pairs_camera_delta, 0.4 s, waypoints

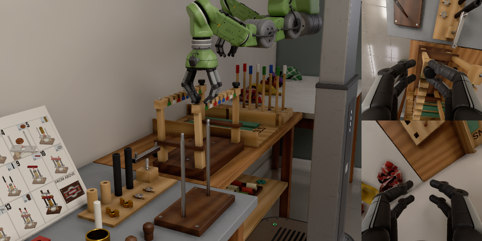R 241 -346 2252, -1 97 24, -90 10 -43, 33, tips 18 -25 146, 18 25 147, -18 24 146, -18 -25 147. L 65 -67 1314, 2 97 26, -92 -8 38, 24, tips 18 20 145, 18 -20 146, -18 -20 146, -18 17 145. Base. Camera 1301, -2 -96 -26

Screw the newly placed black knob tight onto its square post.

R: position x=-2 y=+0 z=+0 rotation rx=+0.1 ry=-0.1 rz=-0.2 grip=-1 thumb thumb_x=+0 thumb_y=-1 thumb_z=+0 index index_x=+0 index_y=+0 index_z=+0 middle middle_x=+0 middle_y=-1 middle_z=+1 ring ring_x=+0 ring_y=+1 ring_z=+0 | L: position x=-6 y=+3 z=+3 rotation rx=+0.1 ry=+0.1 rz=+0.0 grip=+17 thumb thumb_x=-1 thumb_y=+9 thumb_z=+2 index index_x=+0 index_y=-6 index_z=+0 middle middle_x=+0 middle_y=-6 middle_z=+0 ring ring_x=+0 ring_y=+11 ring_z=+1 | base forward=+0 left=+0 turn_left=+0.0
